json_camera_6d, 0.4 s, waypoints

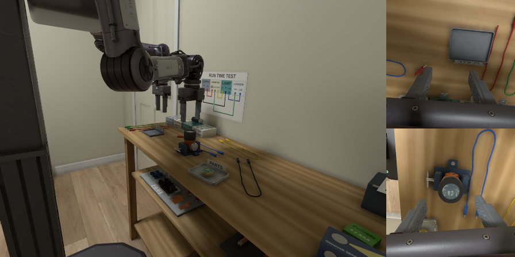R -10 -44 786, -5 96 27, 66 -17 73, 76. L -164 -100 988, -5 96 27, -63 -24 74, 57. Base. Camera 1117, 4 -96 -27
{"right": {"position": [-0.010, -0.044, 0.786], "rotation": [-0.753, -0.210, 0.624, 0.657, -0.173, 0.734], "gripper": 0.076}, "left": {"position": [-0.164, -0.100, 0.988], "rotation": [-0.778, 0.132, -0.614, -0.626, -0.236, 0.743], "gripper": 0.057}, "base": [0.000, 0.000, 0.000]}

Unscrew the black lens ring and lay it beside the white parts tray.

{"right": {"position": [-0.011, -0.037, 0.788], "rotation": [-0.630, -0.234, 0.740, 0.775, -0.140, 0.616], "gripper": 0.076}, "left": {"position": [-0.164, -0.100, 0.989], "rotation": [-0.778, 0.132, -0.614, -0.626, -0.235, 0.744], "gripper": 0.057}, "base": [0.000, 0.000, 0.000]}
